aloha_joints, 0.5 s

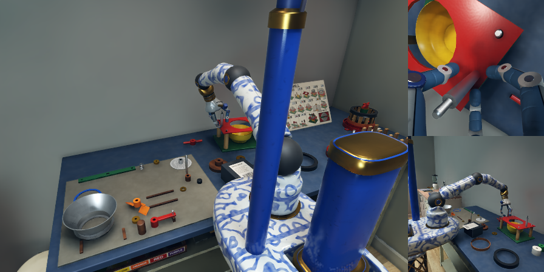R joints 4 58 6 54 -28 74 -72, 661 -104 129, -7 -37 -92, 15 91 -38, 41, tips 0 -35 146, 22 12 144, -22 12 144. Torso joints 590. Base. Camera -413 443 686, 81 -34 -47, -39 -92 0
[0.061, 1.013, 0.100, 0.942, -0.489, 1.296, -1.254, 0.29, 0.000, -0.035, 0.146, 0.022, 0.012, 0.144, -0.022, 0.012, 0.144, 0.590, 0.000, 0.000, 0.000]

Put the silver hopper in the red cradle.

[0.062, 0.965, 0.105, 0.886, -0.478, 1.392, -1.299, 0.30, 0.000, -0.029, 0.146, 0.025, 0.015, 0.147, -0.025, 0.015, 0.147, 0.590, 0.000, 0.000, 0.000]
